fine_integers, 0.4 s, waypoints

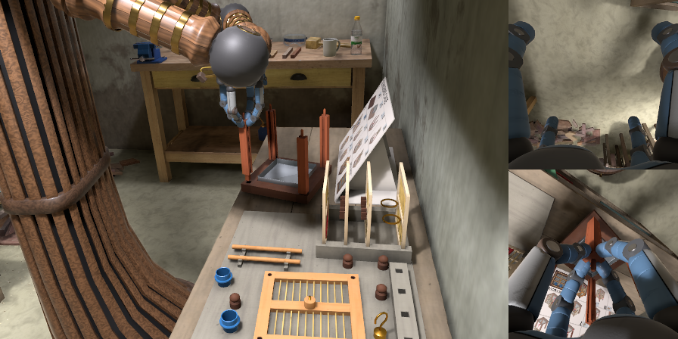R 437 92 240, 1 0 -100, 37 93 0, 16, tips 0 -18 178, 19 0 178, -1 17 178, -17 0 178. L 366 939 105, 0 0 -100, 67 -74 0, 195, tips 0 110 179, 110 0 179, 0 -110 179, -110 0 179. Camera 583 -1123 673, -9 89 -44, 100 7 -7
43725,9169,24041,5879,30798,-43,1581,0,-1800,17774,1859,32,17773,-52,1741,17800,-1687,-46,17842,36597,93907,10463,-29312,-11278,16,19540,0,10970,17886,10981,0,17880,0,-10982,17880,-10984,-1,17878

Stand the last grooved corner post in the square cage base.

43708,9107,23053,5536,30778,31,95,0,1180,15656,-2233,-144,14477,-126,-2359,14600,2522,-27,14439,36606,93881,10489,-29311,-11274,11,19540,0,10970,17886,10981,0,17880,0,-10982,17880,-10984,-1,17878
